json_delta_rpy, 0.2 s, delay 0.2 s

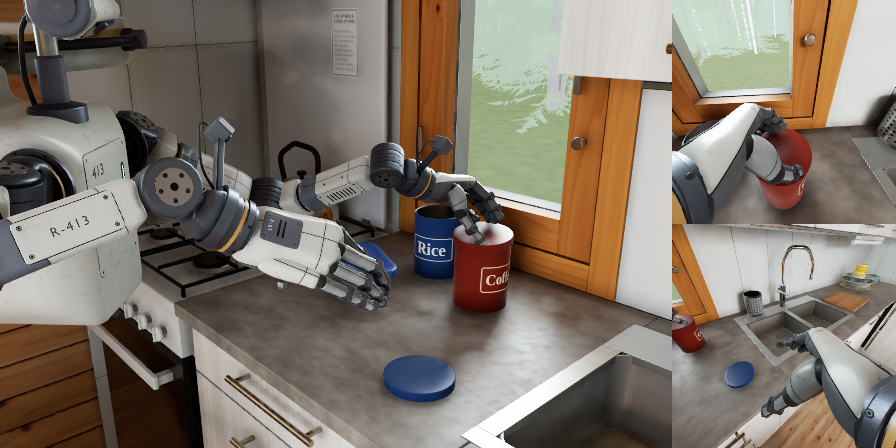R 435 -195 239, 22 56 -80, 97 -19 13, 96, tips 15 -12 123, 21 103 125, 4 106 126, -12 107 122, -28 104 103. L 670 249 157, 61 -17 -78, -49 -84 -20, 66, tips 17 -7 124, 21 -87 125, 5 -88 125, -8 -93 120, -27 -91 109. Camera 507 -868 534, -9 94 -32, 100 9 -2

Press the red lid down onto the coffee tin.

{"left": {"position": {"x": 0.3, "y": -0.3, "z": 21.6}, "grip": 0.70, "ring": {"ring_x": 0.0, "ring_y": 2.0, "ring_z": 0.1}, "little": {"little_x": -0.4, "little_y": 1.0, "little_z": -0.6}}}
